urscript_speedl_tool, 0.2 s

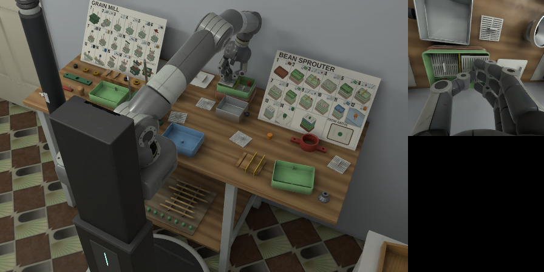R 135 1166 1564, -21 97 8, -90 -22 37, 0, tips 0 -12 175, 30 4 176, 0 11 178, -30 6 177. Base. Camera 1282, 1 70 71, 100 -2 0

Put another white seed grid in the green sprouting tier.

speedl(in_tool([-0.001, -0.002, 0.008, 0.06, 0.02, 0.01]), a=5)
rq_move(255)
set_thumb([0.000, 0.000, 0.000])
set_index([0.000, 0.000, 0.000])
set_middle([0.000, 0.000, 0.000])
set_ring([0.000, 0.000, 0.000])
set_base([0.000, 0.000, 0.00])
